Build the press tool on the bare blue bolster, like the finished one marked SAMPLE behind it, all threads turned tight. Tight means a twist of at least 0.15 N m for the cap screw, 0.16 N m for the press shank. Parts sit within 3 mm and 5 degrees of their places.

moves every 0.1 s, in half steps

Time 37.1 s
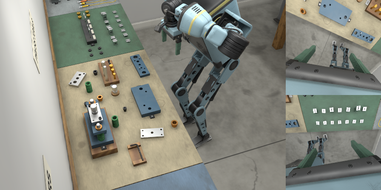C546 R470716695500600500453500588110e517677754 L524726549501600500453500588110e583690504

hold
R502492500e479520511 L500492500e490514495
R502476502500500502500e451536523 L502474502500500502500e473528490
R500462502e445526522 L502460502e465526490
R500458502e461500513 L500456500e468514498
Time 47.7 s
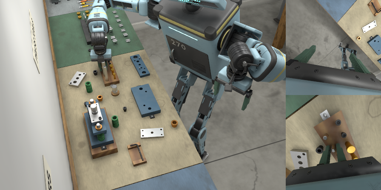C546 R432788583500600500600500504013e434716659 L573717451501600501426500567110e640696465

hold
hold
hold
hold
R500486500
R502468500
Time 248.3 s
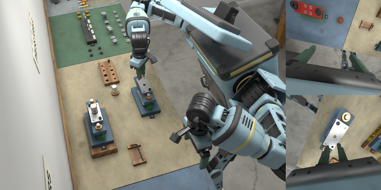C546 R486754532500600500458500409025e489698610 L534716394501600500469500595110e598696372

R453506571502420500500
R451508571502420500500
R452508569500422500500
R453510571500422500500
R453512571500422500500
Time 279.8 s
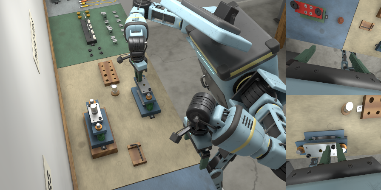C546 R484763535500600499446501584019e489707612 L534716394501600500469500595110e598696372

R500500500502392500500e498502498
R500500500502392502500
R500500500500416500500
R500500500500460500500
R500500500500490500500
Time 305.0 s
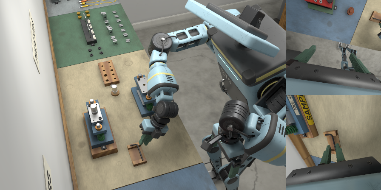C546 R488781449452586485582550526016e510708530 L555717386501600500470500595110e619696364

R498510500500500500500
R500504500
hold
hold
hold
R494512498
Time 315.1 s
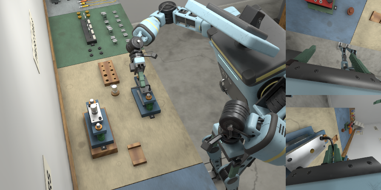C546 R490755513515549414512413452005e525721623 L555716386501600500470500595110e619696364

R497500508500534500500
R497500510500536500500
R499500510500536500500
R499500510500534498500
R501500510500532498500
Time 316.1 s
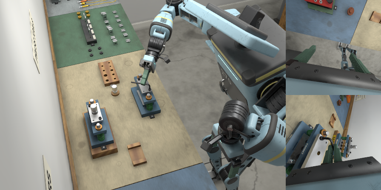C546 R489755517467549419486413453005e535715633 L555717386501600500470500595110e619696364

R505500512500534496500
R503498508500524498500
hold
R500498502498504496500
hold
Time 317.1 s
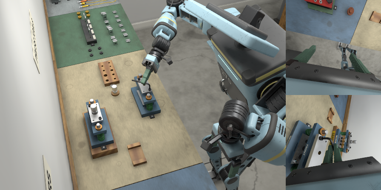C546 R489754518458548423482412455005e536717633 L555716386501600500470500595110e619696364

R498478500504496500500
R496476502508490501500
R494482504514482501500
R492488505520474501500
R492490507524468500500
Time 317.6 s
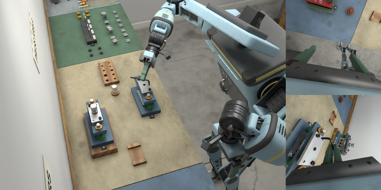C546 R488749518467556424490418444005e534713632 L555716386501600500470500595110e619696364

R493492509524462498500
R493496509522456499500
R493498509520450499500
R493500509518446499500
R493498511514444497500
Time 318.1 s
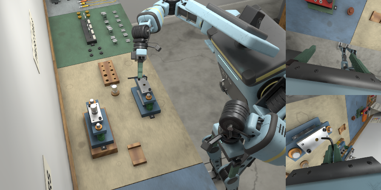C546 R486748521499571429516431430005e527710625 L555717386501600500470500595110e619696364

R493500511510444497500
R493502511504442496500
R491504513500442494500
R491506513495444492500e458506445
R491508513491446491500e460506440
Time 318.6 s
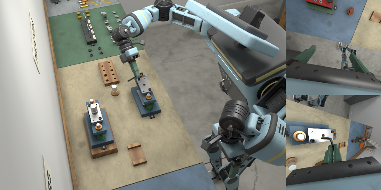C546 R483749524537572441547430446005e516711612 L555716386501600500470500595110e619696364

R491508511489454493500
R493510509491466493500
R496514506496480496500
R498516504
R498510502500500500500
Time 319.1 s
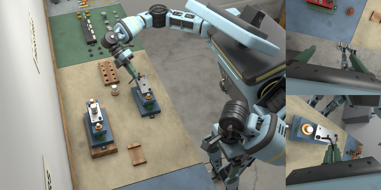C546 R481752526556566450555425464005e511714603 L555717386501600500470500595110e620696364

hold
hold
hold
hold
R500508502498500500500
R498516502
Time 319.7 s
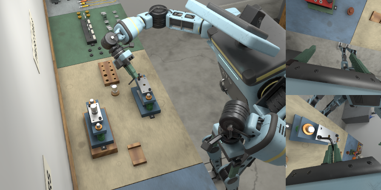C546 R481754527556565449555425464005e511715603 L555716386501600500470500595110e620696364

R498518502
R500512500500502502500
R500506500500508502500
R500506498498516500500
R496506500498522500500
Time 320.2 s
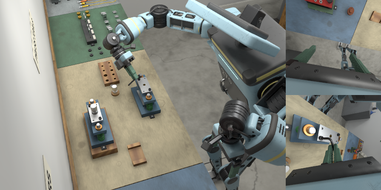C546 R481755527552565444552424460005e512716605 L555717386501600500470500595110e620696364

R492504503500526500500
R492504503500528500500
R492504503500528502500
R494504502500518502500
hold
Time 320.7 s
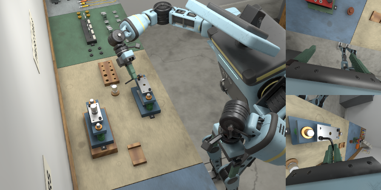C546 R479755527539565435543425451005e517716613 L555716386501600500470500595110e620696364

hold
R496504502500516500500
R492504505498532500500
R490502507498538502500
R490502507500534502500
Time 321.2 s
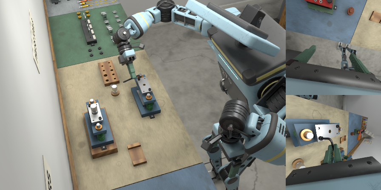C546 R478755528524565428533424443005e521716619 L555716386501600500470500595110e620696364

R494502504500522500500
hold
hold
hold
R502500500498496504500
R504500498494492506500
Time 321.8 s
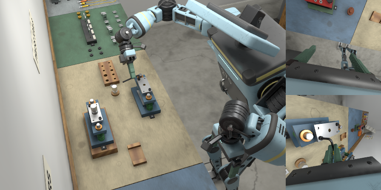C546 R478756529521564426531424443005e523716621 L555716386501600500470500595110e620696364

R502500500488494501500
R498502504481496491500
R498502504479498487500
R498502504481500489500
hold
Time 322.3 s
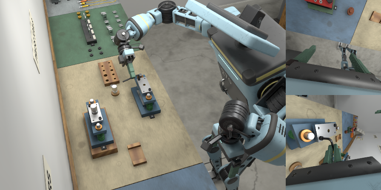C546 R477756529526551418527415456005e524720622 L555717386501600500470500595110e620696364

R500500502496502498500
R498498502498512500500
R496498506500522498500
R496498506500528498500
R496498506500530498500
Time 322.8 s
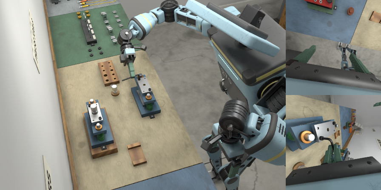C546 R477756530516549414521414454006e528720626 L555716386501600500470500595110e620696364

R496498504500522498500
hold
hold
hold
hold
R500498500500496500500e494492496
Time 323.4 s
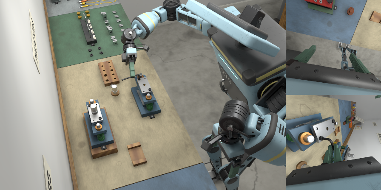C546 R477756531509549413518413453006e530720628 L555716386501600500470500595110e620696364

R502498496500490502500
R502492498500492500500
R502482498500496500500
R503470492498498502500
R505466480500498506500
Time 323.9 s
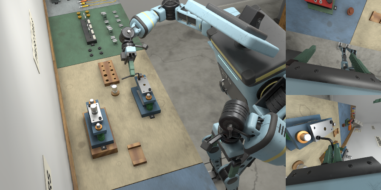C546 R477752530513549414522414455005e529718627 L555716386501600500470500595110e619696364

R503480458508492524500
R502490440513484543500
R505502424515480551500
R505510418518478555500
R505518418520476555500
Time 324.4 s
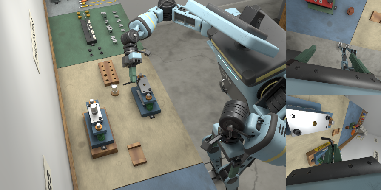C546 R478750513505561421558434452005e521715619 L555717386501600500470500595110e619696364

R505524418520476553500e456476441
R505526418519476551500
R505528418521474549500
R505532418523474547500
R503532418523472547500
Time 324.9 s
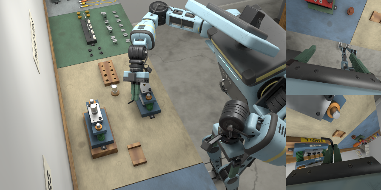C546 R480757490490574433590478463005e509709600 L555717386501600500470500595110e619696364

R503534420523472547500
R505536420525472546500e471480402
R505538422527472544500e477480395
R503540422527472542500e485486393
R503544422527472540500
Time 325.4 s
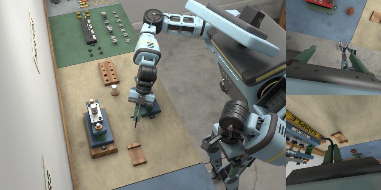C546 R482768468474580446597524490005e503705573 L555717386501600500470500595110e619696364

R503544424529472538500
R505552426530472536500
R503552430528474534500
R502554446520482523500
R503550462509490511500
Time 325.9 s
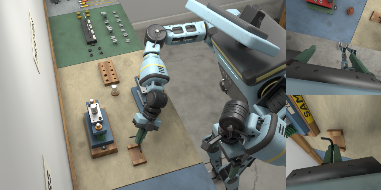C546 R483782449460582458583551522005e505708544 L555717386501600500470500595110e620696364

R501536482
R500522496
R500510502
hold
R500500500
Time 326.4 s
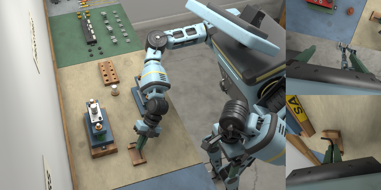C546 R484787447459581458582553523005e506712541 L555716386501600500470500595110e620696364

hold
hold
hold
R500508500500498498500
R502514500500496498500e500502498
R500516502502496498500
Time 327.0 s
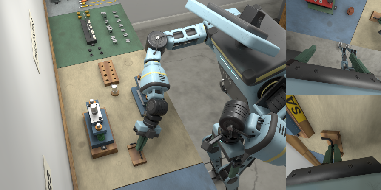C546 R484789447461582458582552525005e506713541 L555717386501600500470500595110e620696364

R500510500
R500506500500498500500
R500504500500498500510
R500500502500500500507
R500500500
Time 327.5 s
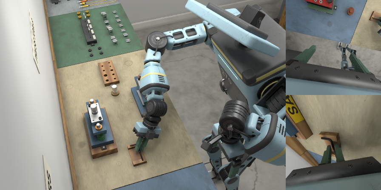C546 R484790447462582457582551526012e506713541 L555716386501600500470500595110e620696364

hold
hold
hold
R507486508
R511474513
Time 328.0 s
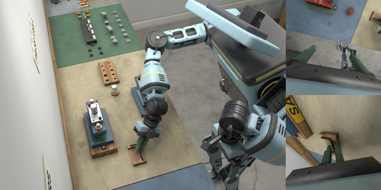C546 R484788448462582457582551526012e506713541 L555717386501600500470500595110e619696364

R505464514
R499460516502498500528
R485454541510492499500
R477454570518484499500
R470458588522478499500e496448566
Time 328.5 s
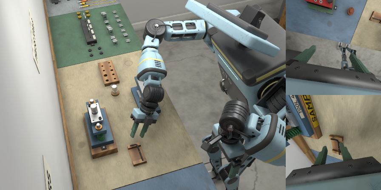C546 R481777459465586462579549537040e504703551 L555717386501600500470500595110e620696364

R466468596524476496500
R465472601526474494500
R465478601526474494500
R465482601524474494500
R465484603522474495500
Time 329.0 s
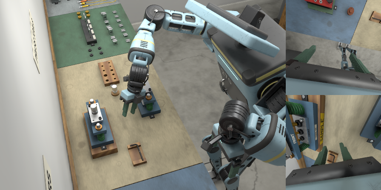C546 R471771487476594475568535564040e504696570 L555717386501600500470500595110e619696364

R465484605522472493500e508492558
R465488605521472491500e509494551
R465490603519472491500
R465496603519472491500
R465500605519472491500
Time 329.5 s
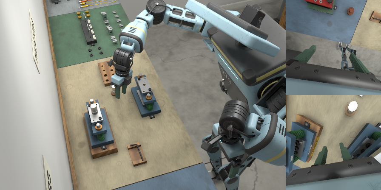C546 R461768515489599488551516585040e506696585 L555717386501600500470500595110e620696364

R463500603517472489500
R465506601517472489500
R466516598515472489500e503510518
R473526580511480491500
R480532555508488493500
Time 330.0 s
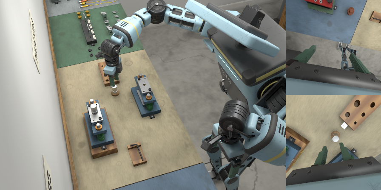C546 R452772539499600500531500595040e507700591 L555717386501600500470500595110e619696364

R488528529
R495520508
R500510500
hold
hold
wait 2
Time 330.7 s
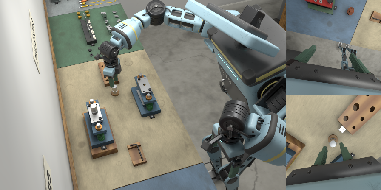C546 R451776542500600501530499595040e507703592 L555716386501600500470500595110e619696364

R498514498
R498530498
R500544498498500500500
R500544500
R500532502
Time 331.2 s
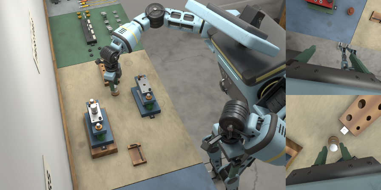C546 R451784541500600500530500595040e506707591 L555717386501600500470500595110e619696364

R498516500
R500506498
hold
hold
R500500502500500500460
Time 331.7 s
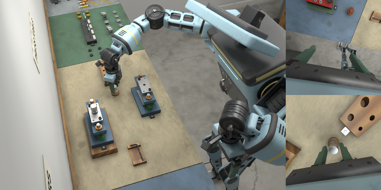C546 R451786541500600500530500595040e506708590 L555716386501600500470500595110e619696364

hold
hold
hold
hold
hold
R500480500
